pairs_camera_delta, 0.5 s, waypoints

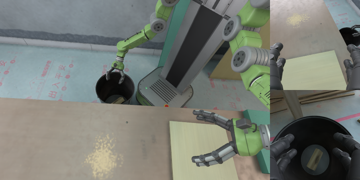R -159 -76 1107, -28 93 24, -95 -31 8, 81, tips 18 -50 147, 18 47 147, -18 47 147, -18 -50 147. L 199 144 448, -78 18 60, 25 -78 57, 126, tips 18 74 147, 18 -74 147, -18 -74 147, -18 74 147. Camera 1404, 9 -50 -86

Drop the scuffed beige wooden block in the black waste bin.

R: position x=+18 y=-68 z=-57 grip=+45 thumb thumb_x=+0 thumb_y=-23 thumb_z=+0 index index_x=+0 index_y=+27 index_z=+0 middle middle_x=+0 middle_y=+27 middle_z=+0 ring ring_x=+0 ring_y=-24 ring_z=+0 | L: position x=+1 y=+0 z=+0 rotation rx=-0.1 ry=+0.0 rz=+0.0
